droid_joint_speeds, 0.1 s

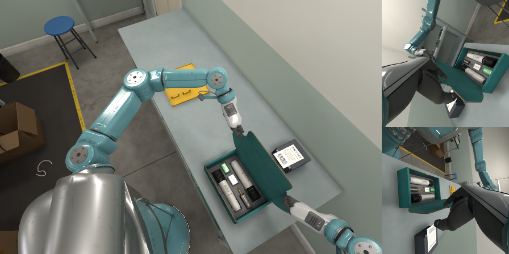R joints 86 32 -55 61 110 -88 -105, 606 -163 246, 40 31 -86, -56 83 3, 28, tips 15 17 125, 15 76 125, 6 44 74. L joints 103 42 -86 77 128 -65 -81, 583 156 266, 33 -19 -92, 24 96 -11, 27, tips 15 -18 124, 15 -76 125, 7 -43 74. Torso joints 281. Base. Camera 282 -81 939, 19 43 -88, 89 -46 -3

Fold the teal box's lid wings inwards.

[0.00, 0.00, 0.00, 0.00, 0.00, 0.00, 0.00, 0.71, 0.000, 0.000, 0.000, 0.000, 0.000, 0.000, 0.000, 0.000, 0.000, -0.10, -0.25, 0.21, -0.57, 0.11, -0.52, -0.92, 0.72, 0.000, 0.000, 0.000, 0.000, 0.000, 0.000, 0.000, 0.000, 0.000, 0.000, 0.000, 0.000, 0.00]
